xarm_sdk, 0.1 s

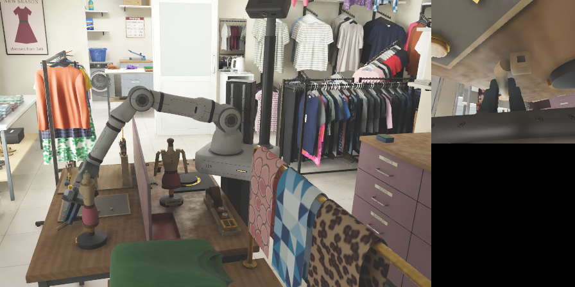R 597 -477 37, 64 -1 -77, 2 100 0, 14. Base. Camera 1667 554 786, -90 -34 -29, -36 93 2
arm.set_servo_cartesian([596.6, -477.2, 36.8, -179.9, 39.6, 178.9])
arm.set_gripper_position(108)
base.move(0.0, 0.0, 0.0)

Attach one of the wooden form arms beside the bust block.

arm.set_servo_cartesian([595.7, -476.8, 59.6, -179.9, 39.7, 179.0])
arm.set_gripper_position(8)
